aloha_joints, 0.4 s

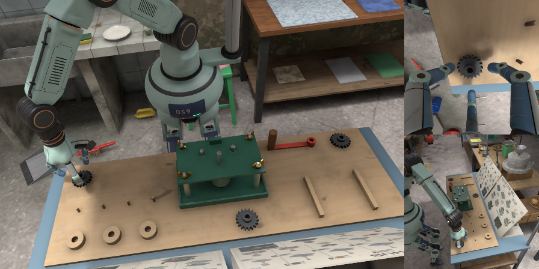R joints 44 35 97 8 43 -15, 365 -366 63, 0 0 -100, 83 -56 1, 70, tips 0 -43 147, 37 21 147, -37 22 147. Torso joints 277. Base. Camera 954 20 795, -68 2 -74, 11 99 -8
[0.762, 0.607, 1.693, 0.137, 0.742, -0.265, 0.49, 0.000, -0.043, 0.147, 0.037, 0.021, 0.147, -0.037, 0.022, 0.147, 0.277, 0.000, 0.000, 0.000]

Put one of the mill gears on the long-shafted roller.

[0.758, 0.641, 1.711, 0.144, 0.689, -0.271, 0.49, 0.000, -0.043, 0.147, 0.037, 0.021, 0.147, -0.037, 0.022, 0.147, 0.277, 0.000, 0.000, 0.000]
